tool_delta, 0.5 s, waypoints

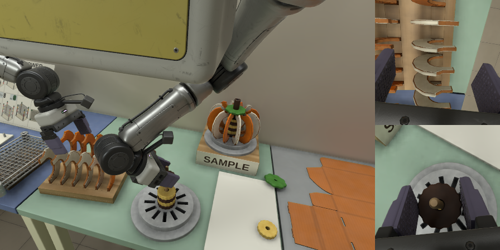R -30 430 451, 68 64 36, 46 0 -89, 51. L -308 381 520, 33 94 -9, -26 0 -97, 94. Base. Camera 577, 3 52 86, 100 -6 0

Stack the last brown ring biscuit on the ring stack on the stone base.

R471501526500500500492 L500500500 B500500500
